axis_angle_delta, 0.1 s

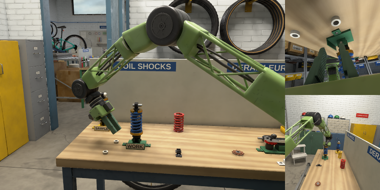R 856 229 64, -57 -29 -77, 47 -88 -1, 30. Base. Camera 86 773 429, 73 -65 -21, -67 -75 0

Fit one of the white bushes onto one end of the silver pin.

position: 1.6 -1.1 -2.0; rotation: -0.55 0.80 -0.24 4.2
base: 0.0 0.0 0.0
